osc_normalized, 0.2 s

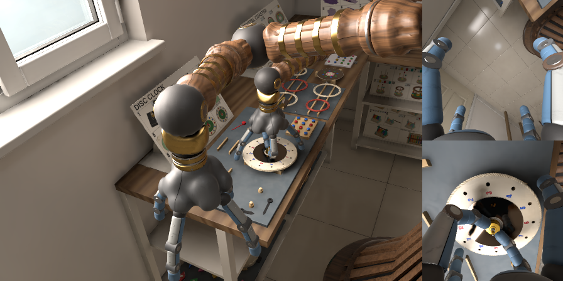R 536 -19 41, 0 0 -100, -58 82 0, 19, tips 0 -19 162, 116 0 177, 0 20 162, -116 0 177. L 446 550 291, 0 0 -100, 0 -100 0, 195, tips 0 110 179, 110 0 179, 0 -110 179, -110 0 179. Camera 141 940 867, 45 -67 -59, -87 -48 -11

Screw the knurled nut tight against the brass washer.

[0.000, 0.000, 0.000, 0.004, 0.003, -0.635, 0.96, 0.000, 0.000, 0.000, 0.000, 0.000, 0.000, 0.000, 0.000, 0.000, 0.000, 0.000, 0.000, -0.001, -0.002, 0.001, 0.000, 0.000, 0.000, -1.00, 0.000, 0.000, 0.000, 0.000, 0.000, 0.000, 0.000, 0.000, 0.000, 0.000, 0.000, 0.000]
